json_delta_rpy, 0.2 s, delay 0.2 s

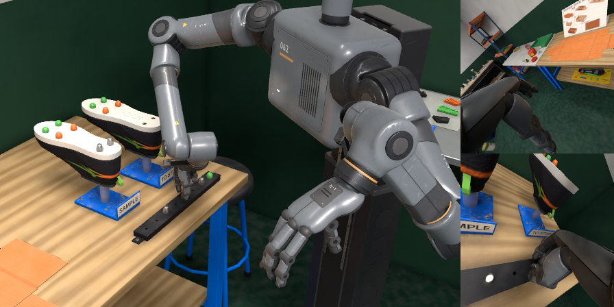R 296 -251 37, 1 1 -100, -16 -99 -1, 22, tips 16 27 123, 25 67 124, 6 65 125, -13 40 67. L 413 472 382, 0 0 -100, -100 0 0, 96, tips 17 13 122, 29 -106 123, 6 -107 125, -18 -107 121. Base. Camera 879 1078 978, -42 -77 -49, -89 45 5

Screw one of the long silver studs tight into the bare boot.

{"right": {"position": {"x": -0.1, "y": -0.1, "z": -1.5}, "grip": 0.10, "thumb": {"thumb_x": 0.1, "thumb_y": 1.6, "thumb_z": 0.0}, "index": {"index_x": -0.2, "index_y": -2.6, "index_z": 0.0}, "middle": {"middle_x": 0.0, "middle_y": -3.4, "middle_z": -0.2}}}
